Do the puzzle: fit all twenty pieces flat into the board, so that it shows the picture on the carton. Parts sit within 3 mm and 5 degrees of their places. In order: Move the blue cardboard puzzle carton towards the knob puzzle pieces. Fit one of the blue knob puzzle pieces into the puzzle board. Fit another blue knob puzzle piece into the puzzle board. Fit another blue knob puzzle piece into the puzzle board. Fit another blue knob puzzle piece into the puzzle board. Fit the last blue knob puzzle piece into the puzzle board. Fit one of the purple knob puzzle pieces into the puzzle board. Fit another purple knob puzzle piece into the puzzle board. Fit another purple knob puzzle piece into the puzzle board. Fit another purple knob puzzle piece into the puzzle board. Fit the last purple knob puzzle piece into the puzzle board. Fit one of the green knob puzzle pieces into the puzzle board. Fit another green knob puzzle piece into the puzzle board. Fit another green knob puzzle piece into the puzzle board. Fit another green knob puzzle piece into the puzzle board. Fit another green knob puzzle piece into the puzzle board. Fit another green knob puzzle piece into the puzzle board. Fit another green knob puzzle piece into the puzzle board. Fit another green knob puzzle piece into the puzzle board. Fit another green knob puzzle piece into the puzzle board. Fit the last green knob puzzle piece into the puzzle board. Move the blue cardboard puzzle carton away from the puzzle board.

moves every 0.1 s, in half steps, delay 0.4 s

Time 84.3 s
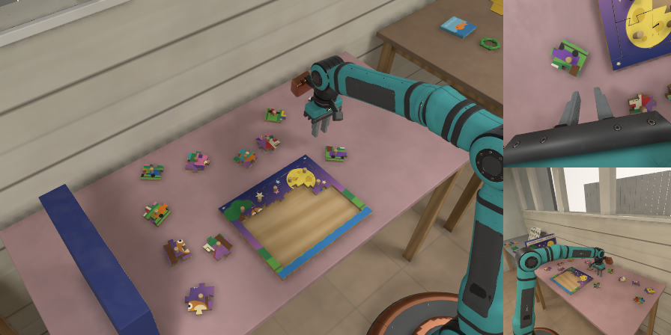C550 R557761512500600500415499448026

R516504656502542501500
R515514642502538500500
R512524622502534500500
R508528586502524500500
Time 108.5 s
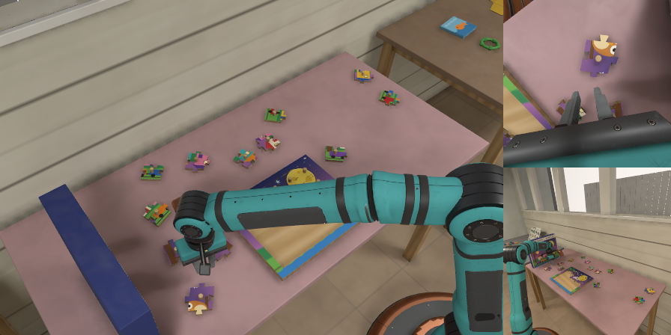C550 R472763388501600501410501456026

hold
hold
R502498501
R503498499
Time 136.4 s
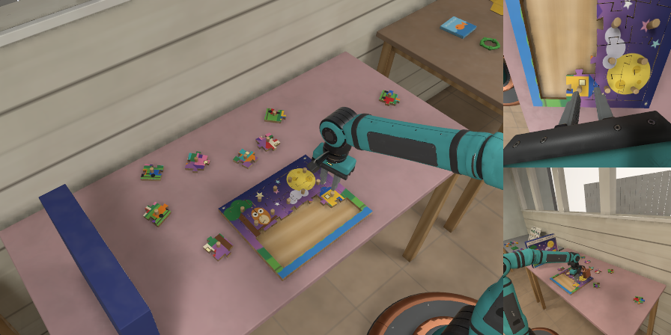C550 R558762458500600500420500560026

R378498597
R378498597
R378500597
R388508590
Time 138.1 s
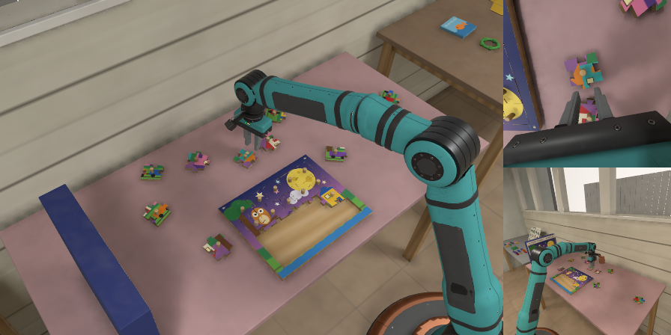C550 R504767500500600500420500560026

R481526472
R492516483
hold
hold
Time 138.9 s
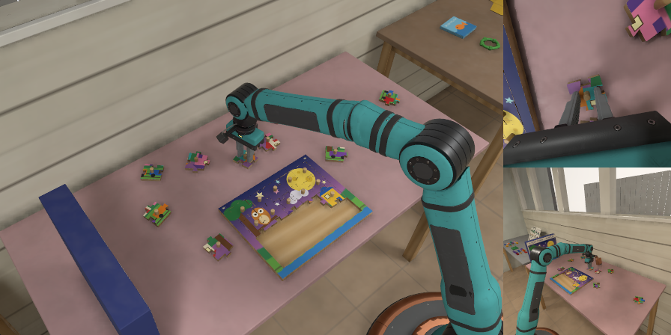C550 R498773493500600500420500560026

hold
hold
R503484500
R504470499501498502500
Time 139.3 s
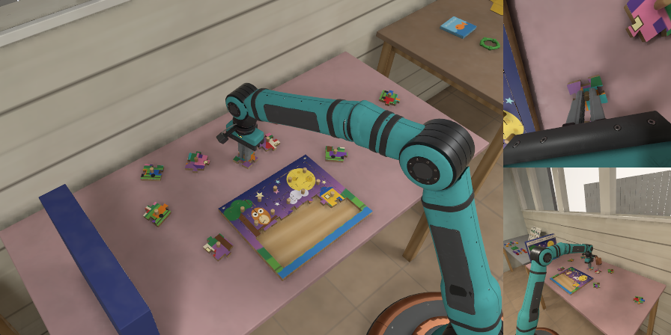C550 R498773493500600500420500560010

R508446494501490502500
R516432488500478500500
R528436477500460500500
R539452466500444500500
R549470457500428500500
R555480453500420500500
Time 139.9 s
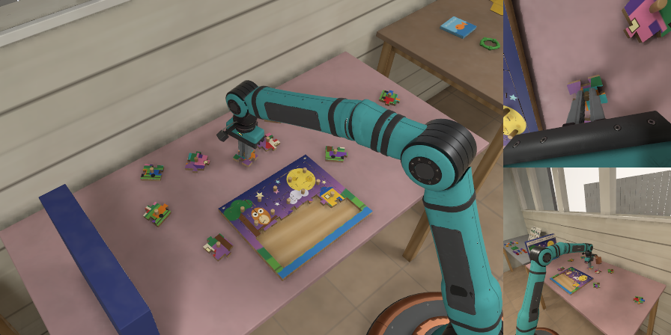C550 R498770493500600500419500559010

R557488451500416500500
R556492452500416500500
R557494451500416500500
R556496450500414500500
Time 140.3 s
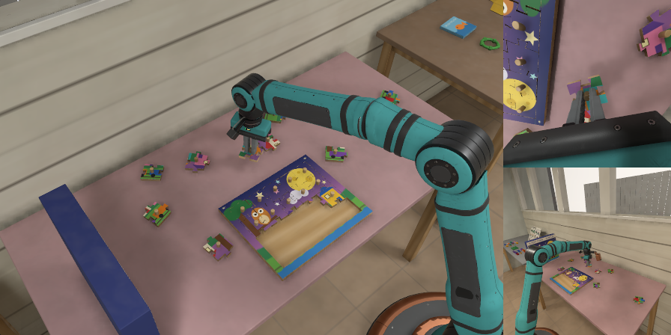C550 R503761488500600500406500535010

R557496449498414500500
R559496449498414500500
R557496449500414500500
R556496451500414500500
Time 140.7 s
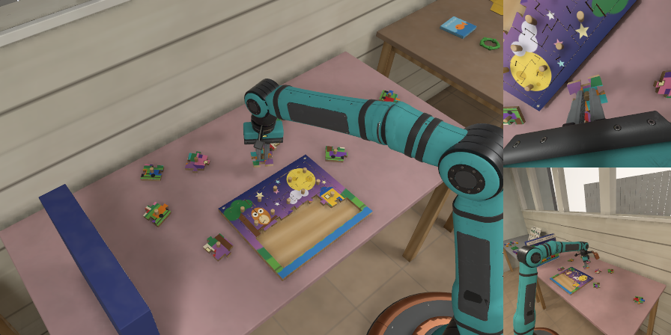C550 R512760480500600500401500487010

R557496452500414500500
R558496450500414500500
R557496450498414501500
R557496449498414501500
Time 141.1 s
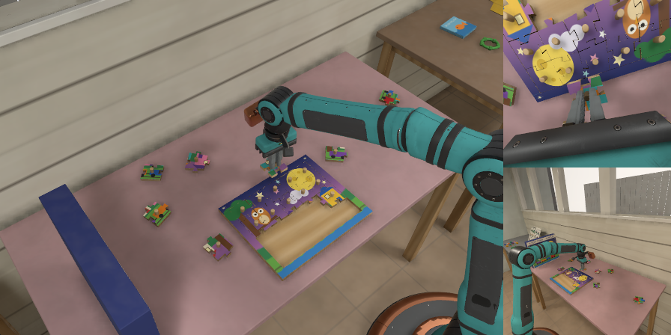C550 R521760472500600500419500441010

R556496451500414500500
R557496451500416500500
R557498452500416500500
R556498451498416500500
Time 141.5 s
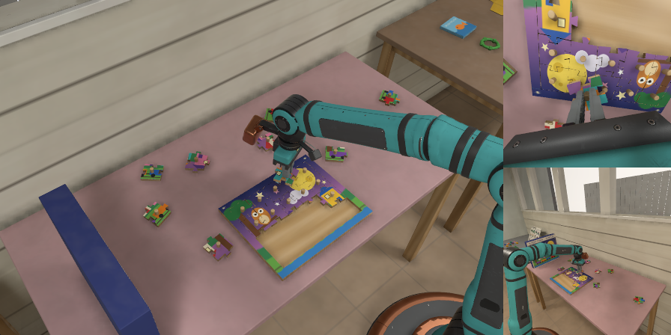C550 R530760464500600500457500410010

R556502450498416500500
R554506452498418498500
R548520458500430500500
R537534468500444500500
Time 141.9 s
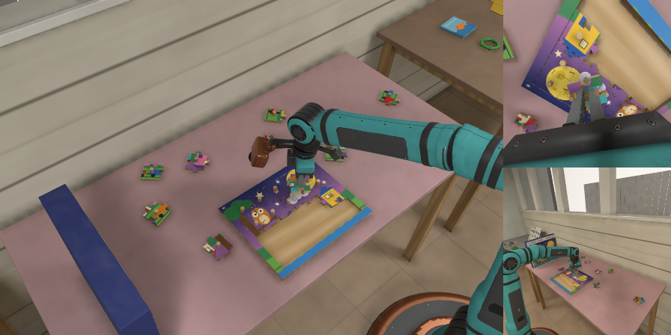C550 R539760456500600501504501400010

R523544479500464500500
R512542489
R506526495500492500500
hold
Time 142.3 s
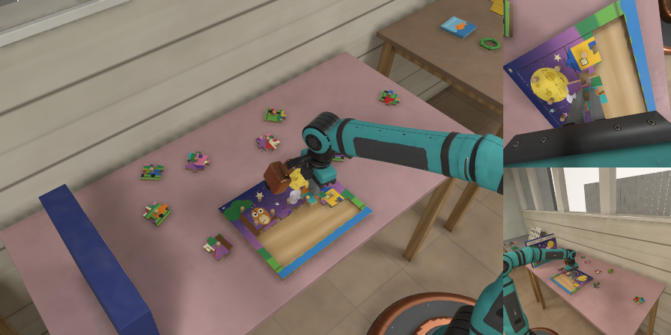C550 R548761449500600500549500413010

hold
R501498498
hold
hold
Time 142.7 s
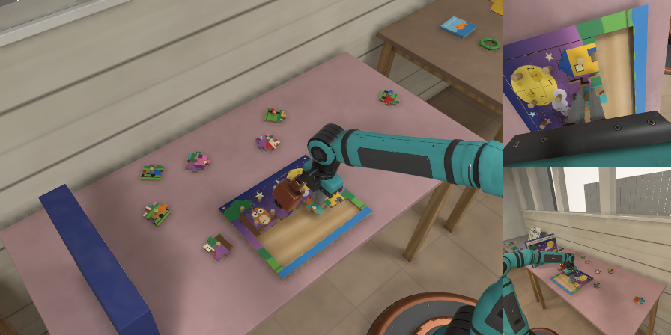C550 R551768446500600500562500422010

hold
R501500498
R501502498
R501506498
R503510500
R503512500
R503512500
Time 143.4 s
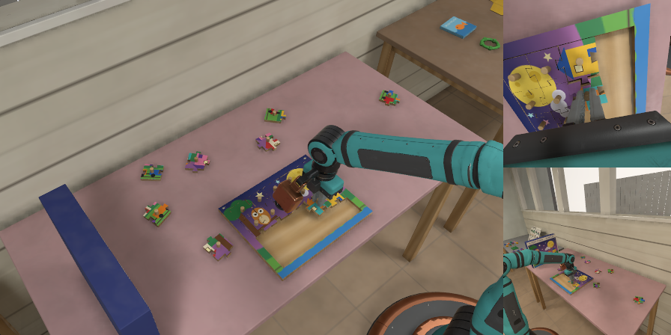C550 R551769446500600500562500422010

R501512498
R501510498
hold
hold
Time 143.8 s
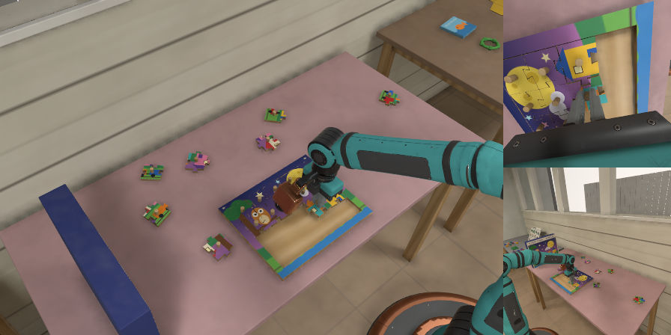C550 R551770446500600500562500422010

R501502498500498500516
hold
hold
R503498500500500500500
R503496500
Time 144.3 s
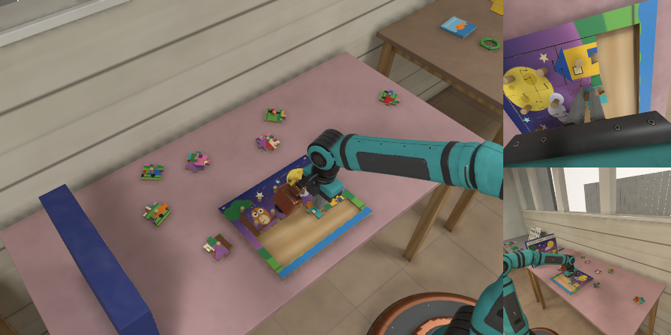C550 R551772446500600500562500422010

R501486498
R497472500
R485452506
R467440512
R436444525
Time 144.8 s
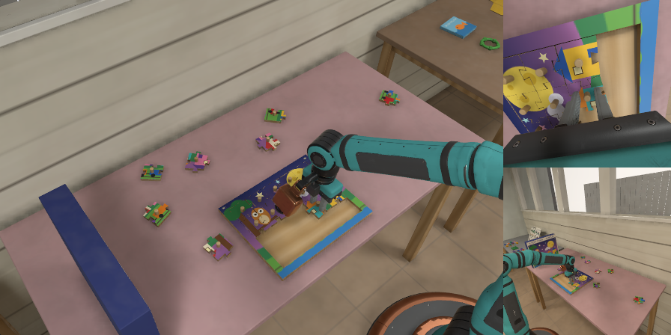C550 R551772446500600500563500422026

R407460535
R380476547
R362488553
R352494555
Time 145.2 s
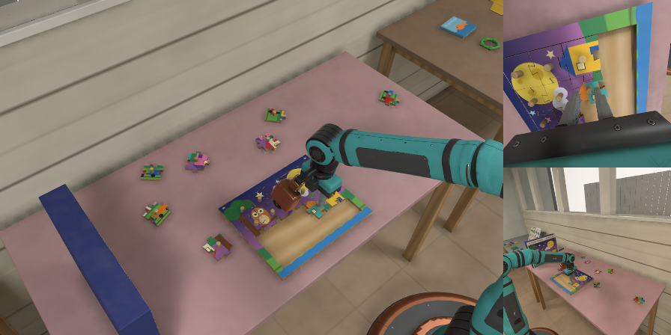C550 R549766447500600500563500422026

R351498557
R350498558
R351498557
R351498557
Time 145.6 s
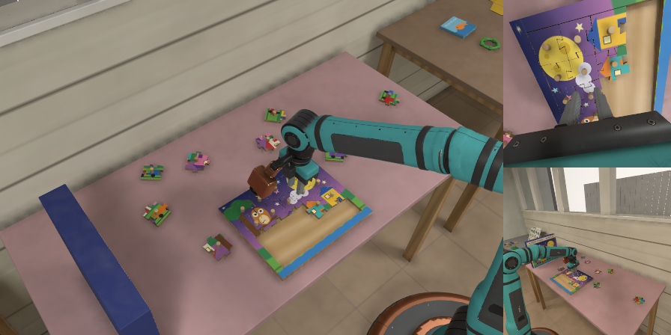C550 R531761454500600500563500422026

R351498557
R351498557
R350498559
R351500560
